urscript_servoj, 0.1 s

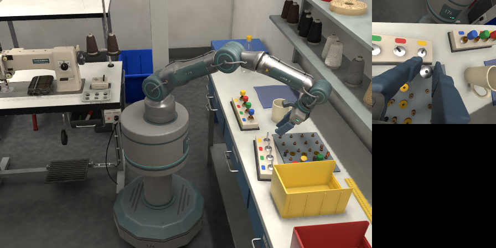R joints 21 52 53 4 106 -10, 589 -195 99, -46 25 -85, 23 96 16, 27. Torso joints 14. Camera 357 -1580 1025, -10 82 -56, 99 12 0
servoj([0.3656, 0.9156, 0.9271, 0.0757, 1.8453, -0.1747])
rq_move(178)
set_torso([0.014])

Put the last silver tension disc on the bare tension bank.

servoj([0.3265, 0.8590, 1.0295, -0.0679, 1.8173, -0.4186])
rq_move(191)
